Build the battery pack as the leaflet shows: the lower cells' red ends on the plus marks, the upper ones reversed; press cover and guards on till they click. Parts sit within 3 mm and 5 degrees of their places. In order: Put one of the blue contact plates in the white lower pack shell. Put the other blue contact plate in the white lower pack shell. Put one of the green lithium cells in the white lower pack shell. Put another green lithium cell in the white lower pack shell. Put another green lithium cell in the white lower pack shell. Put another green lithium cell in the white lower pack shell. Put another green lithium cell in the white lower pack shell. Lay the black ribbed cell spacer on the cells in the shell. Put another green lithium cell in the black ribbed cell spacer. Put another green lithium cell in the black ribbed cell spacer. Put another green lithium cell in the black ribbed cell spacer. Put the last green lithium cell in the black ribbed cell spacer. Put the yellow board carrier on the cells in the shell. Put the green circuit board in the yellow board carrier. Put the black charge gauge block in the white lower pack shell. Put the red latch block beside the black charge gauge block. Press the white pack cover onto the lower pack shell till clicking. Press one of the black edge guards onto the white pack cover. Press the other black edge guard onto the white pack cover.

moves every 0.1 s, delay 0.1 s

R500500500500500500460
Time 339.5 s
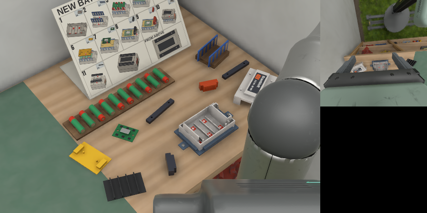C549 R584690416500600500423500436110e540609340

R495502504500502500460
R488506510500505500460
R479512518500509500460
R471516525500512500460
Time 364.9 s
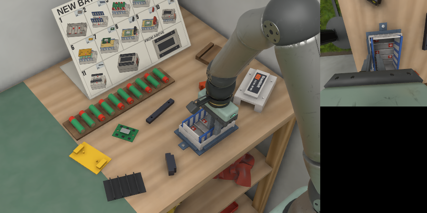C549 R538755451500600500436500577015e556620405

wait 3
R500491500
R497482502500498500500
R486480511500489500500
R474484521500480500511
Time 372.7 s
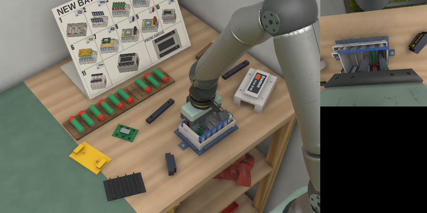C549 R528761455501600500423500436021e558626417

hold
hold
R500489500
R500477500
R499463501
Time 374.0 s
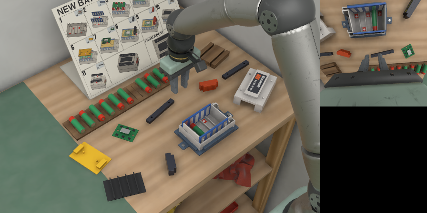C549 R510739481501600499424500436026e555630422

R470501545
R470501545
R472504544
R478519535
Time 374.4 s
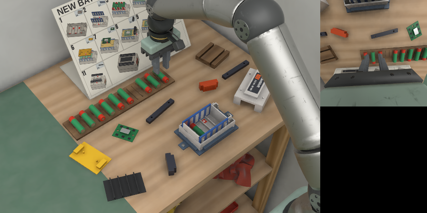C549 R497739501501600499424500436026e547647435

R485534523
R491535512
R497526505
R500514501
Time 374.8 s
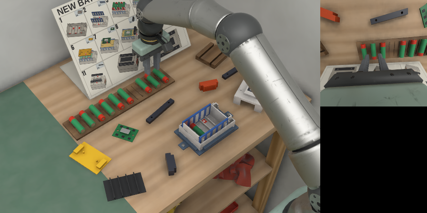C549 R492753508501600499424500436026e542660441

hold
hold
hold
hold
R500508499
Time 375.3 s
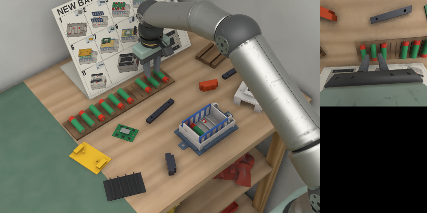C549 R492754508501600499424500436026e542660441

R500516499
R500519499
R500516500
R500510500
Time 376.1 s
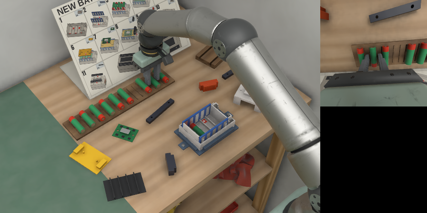C549 R492762507500600500424500436026e541663442

R500500500500500500500
hold
hold
hold
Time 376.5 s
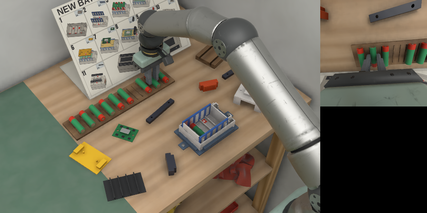C549 R492762507500600500424500436017e541664442

R501491499
R502480498
R508471492
R515468484
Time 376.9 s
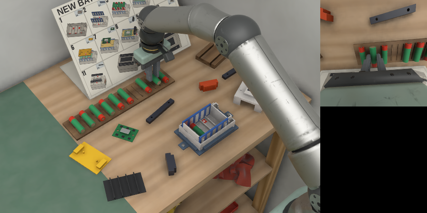C549 R494755506500600500424500436017e543657440

R524472474
R529481468
R532489466
R534494465
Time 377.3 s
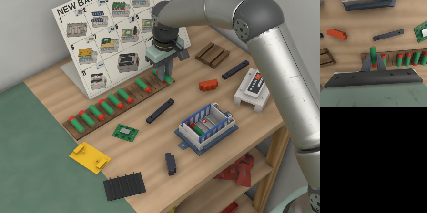C549 R506746493500600501424500435017e551639430

R534497464
R533499464
R533501464
R534501465
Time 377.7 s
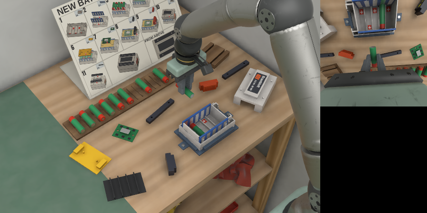C549 R521745477500600501424500435017e560627421

R533501466
R530502468
R522505475
R515506484
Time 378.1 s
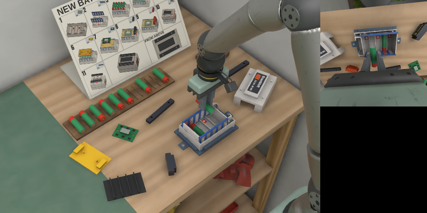C549 R534747464500600500424500435017e566620413

R508504492
hold
hold
hold
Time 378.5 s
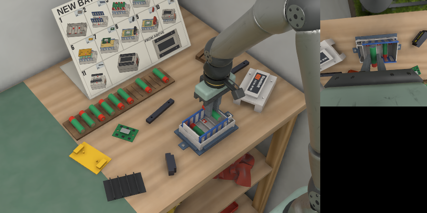C549 R536748462500600500424500436017e567620412

hold
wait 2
R500505499
R500510499
R500514500499500499500
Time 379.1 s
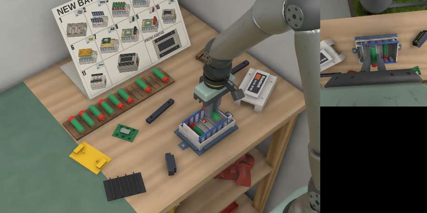C549 R536750461500600500424500436017e566621413

R500515500
R500517500500500500500
R501516500
R500515500
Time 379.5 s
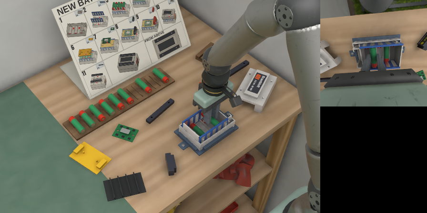C549 R536757461501600499424500436017e563624418

R500514500
R500508500
R500502500
hold
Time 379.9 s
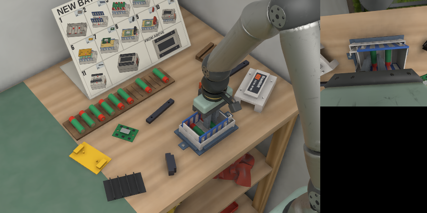C549 R536761461501600499424500436017e562626420

hold
R500500500500500500510
R500500500500500500504
hold
hold
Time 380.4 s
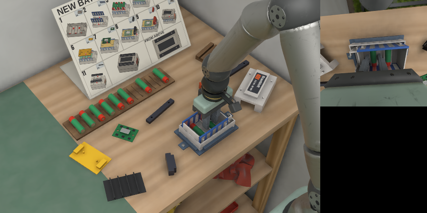C549 R536761461501600499424500436021e562626420

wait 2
R500490500
R500479500
R499467501
R495460502
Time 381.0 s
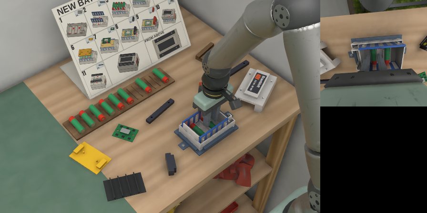C549 R536755461501600499424500436021e565622415

R483464507
R470474513500500500505
R460487518
R456496520
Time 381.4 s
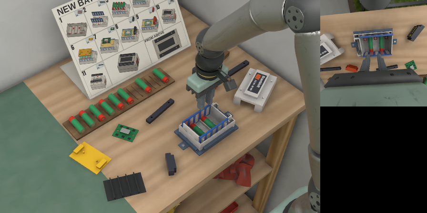C549 R526740466500600500424500436026e563621412

R454500521
R454501521
R454501521
R454501521
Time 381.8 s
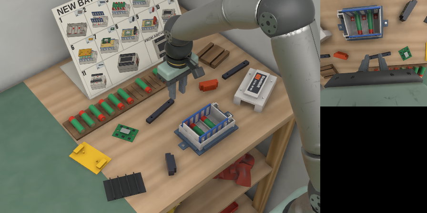C549 R506740475501600499423500436026e552630420

R455500520
R455500520
R454501521
R456504521
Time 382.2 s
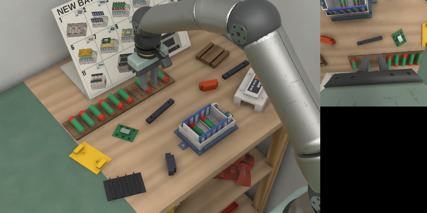C549 R486740483501600499423500436026e540643426

R465518516
R477531511501500501500
R488531506
R496523502
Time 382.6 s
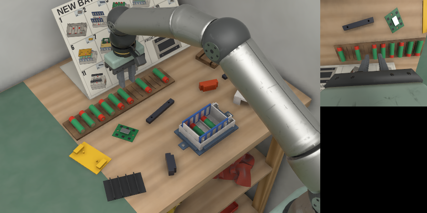C549 R472749490501600500424500436026e532658431

R499513500
hold
hold
R501499500
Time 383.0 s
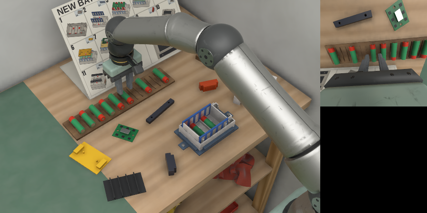C549 R472754490500600500424500436026e531659432

hold
hold
R500508501
R500516502
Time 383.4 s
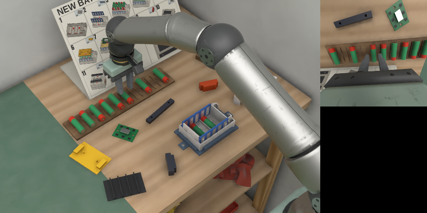C549 R472755490500600500424500436026e531660432

R500519502
R500517501
R500510500
hold
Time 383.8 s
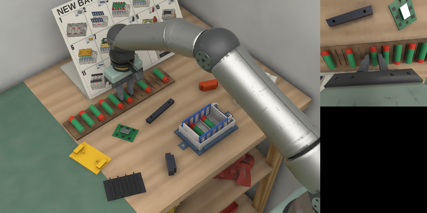C549 R472762490500600500424500436026e530664434

hold
R500500500500500500487
hold
hold
hold
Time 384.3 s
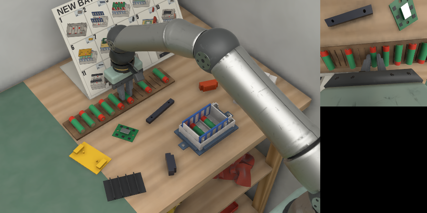C549 R472762490500600500424500436017e530664434

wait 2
R500490499
R502480498
R510471492
R520467486e520462490
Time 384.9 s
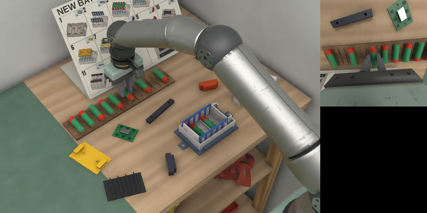C549 R474755489500600500424500436017e533657431

R530472479
R537481475
R540490472
R541495471
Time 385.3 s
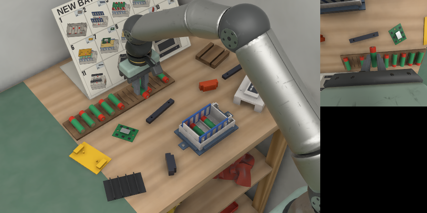C549 R489746478500600501424500436017e544639424

R541498471
R541499471
R541500471
R541501472
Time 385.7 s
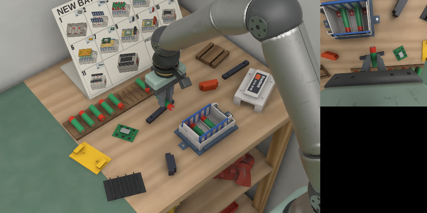C549 R507745466500600501424500436017e554627416

R540501472
R537502474
R529505480
R519506487
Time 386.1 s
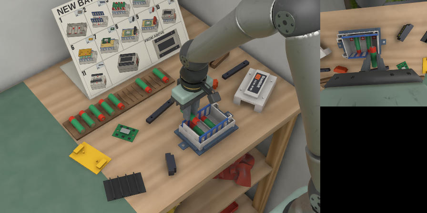C549 R523747455500600500424500435017e562620410

R509504493
hold
R500500500
hold
hold
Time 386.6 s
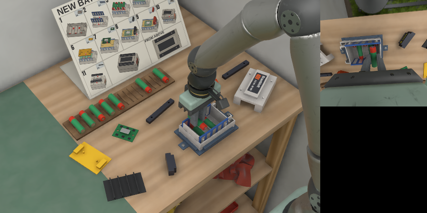C549 R526748453500600500424500436017e563619409

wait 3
R500505500
R500511500
R500515500
R500516500
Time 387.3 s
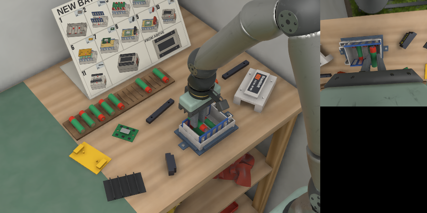C549 R526751453500600500424500436017e561621411

R501516500
R500513500
R500508500
hold
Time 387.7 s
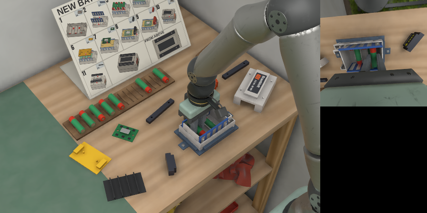C549 R526757453500600500424500436017e559624415

hold
hold
R500500500500500500510
R500500500500500500504
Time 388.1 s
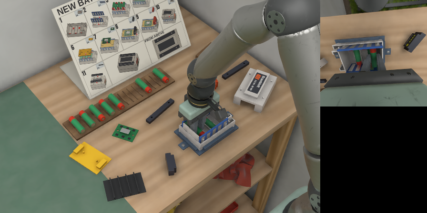C549 R526757453500600500424500436022e559624415

hold
hold
hold
hold
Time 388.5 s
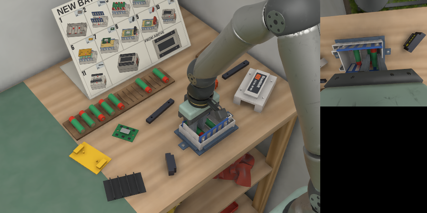C549 R526757453500600500424500436021e559624415

hold
hold
hold
R500497500
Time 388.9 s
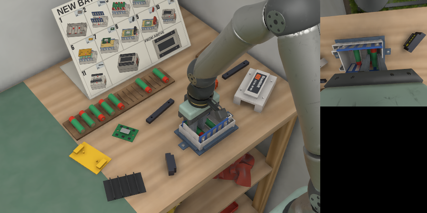C549 R526757453500600500424500436021e559624415

R500493500
R500492500
R500492500
R500486501
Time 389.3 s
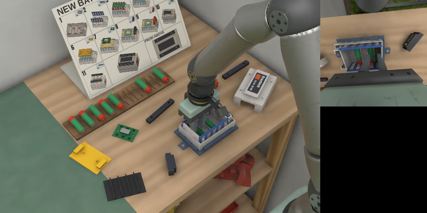C549 R526755453500600500424500436021e560622413

R498480504
R492481519
R485488535500500500505
R481495543
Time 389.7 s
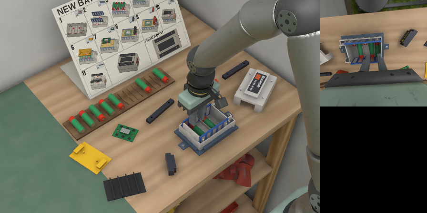C549 R523747459500600500423500436021e561622413

R480498545
R481500546
R481500547
R480500546
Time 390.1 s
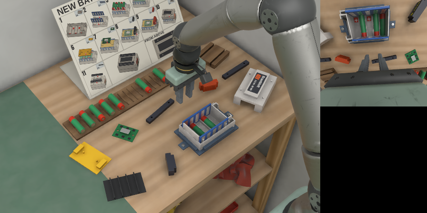C549 R515746479500600500424500436026e556632425

R480500546
R480501547
R481502546
R482506543
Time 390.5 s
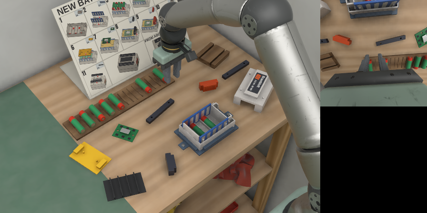C549 R506746499500600500424500436026e550646436

R484511538
R489517525
R495519511
R499511503
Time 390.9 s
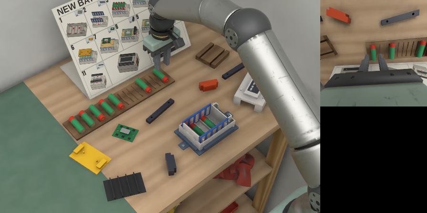C549 R500752513500600500424500436026e546660444

hold
hold
hold
hold
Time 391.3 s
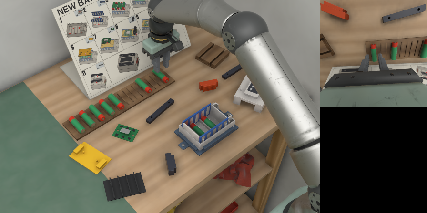C549 R500754513500600500424500436026e546660444

hold
R499509500
R499517500
R500519500
R500516500
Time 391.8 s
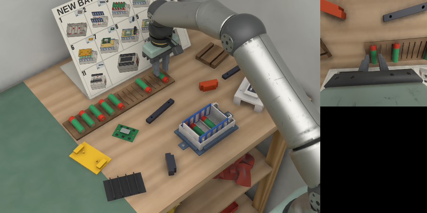C549 R499759513500600500424500436026e545663445

R500510500
hold
hold
R500500500500500500487
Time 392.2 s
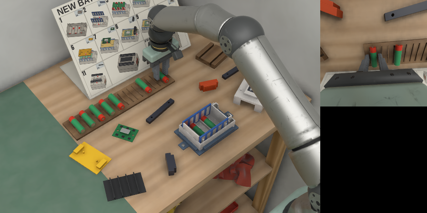C549 R499762513500600500424500436026e545665445

hold
hold
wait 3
R500491499
R502481498
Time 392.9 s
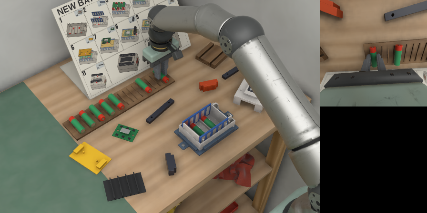C549 R499762513500600500424500436017e545664445

R507471491
R514468482
R521472472
R526481465
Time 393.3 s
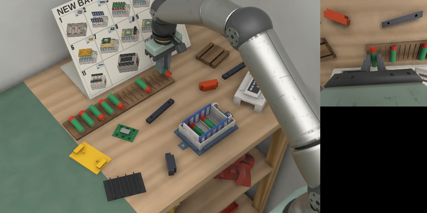C549 R504749508500600501424500436017e550649438

R528489462499500500500
R529494461
R530498461
R530499461
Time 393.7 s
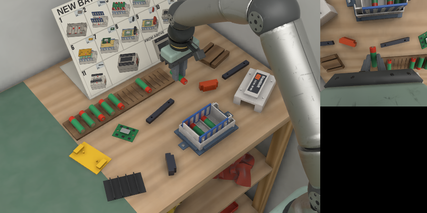C549 R516745491499600500423500436017e558633428

R530500460
R529501461
R528502462
R527503465
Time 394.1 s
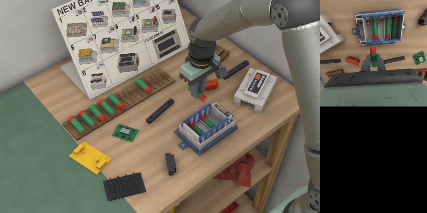C549 R530746474499600500424500436017e566623417

R521504473
R513505482
R506504491
hold
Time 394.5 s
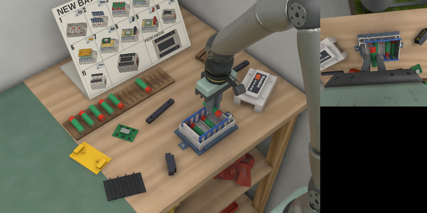C549 R538747463500600500423500436017e568620413

hold
hold
hold
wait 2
R500505500
